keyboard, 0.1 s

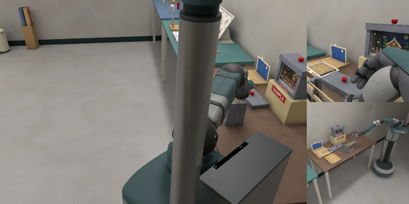R 486 755 1299, -9 70 70, 86 -30 41, 23, tips 14 27 125, 21 64 125, 4 64 125. Base. Camera 974, 0 54 84, 100 0 0

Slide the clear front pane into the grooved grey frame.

> r7 x2
